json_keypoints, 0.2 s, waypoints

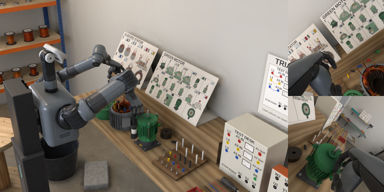R 511 -55 186, -1 0 -100, 2 -100 0, 0, tips 17 34 108, 25 54 109, 6 45 63, -13 42 57. L 546 260 290, 0 0 -100, -99 -11 0, 28, tips 17 -16 108, 27 -78 109, 6 -44 75, -13 -40 66. Base. Camera -402 -1595 1292, 46 74 -48, 85 -53 0
{"right": {"points": [511.9, -55.1, 305.5, 510.8, -45.4, 185.5, 511.1, -65.4, 185.5], "thumb": [16.5, 34.3, 107.7], "index": [24.6, 54.5, 109.5], "middle": [5.6, 44.9, 63.5], "ring": [-13.5, 42.3, 57.3]}, "left": {"points": [546.1, 260.0, 409.6, 521.5, 257.4, 289.7, 569.7, 262.5, 289.5], "thumb": [16.9, -15.7, 107.7], "index": [26.8, -77.5, 109.4], "middle": [5.6, -43.7, 74.6], "ring": [-13.1, -40.5, 66.3]}, "base": [0.0, 0.0, 0.000]}

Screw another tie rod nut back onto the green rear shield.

{"right": {"points": [512.4, -55.2, 304.4, 510.3, -44.9, 184.3, 511.1, -66.6, 184.4], "thumb": [16.5, 33.0, 107.7], "index": [24.6, 57.0, 109.4], "middle": [5.6, 44.9, 64.1], "ring": [-13.4, 42.3, 57.2]}, "left": {"points": [546.8, 259.7, 409.2, 522.0, 257.1, 289.4, 570.3, 262.3, 289.1], "thumb": [17.0, -15.7, 107.7], "index": [26.9, -77.9, 109.3], "middle": [5.6, -43.9, 74.4], "ring": [-13.3, -40.6, 66.0]}}
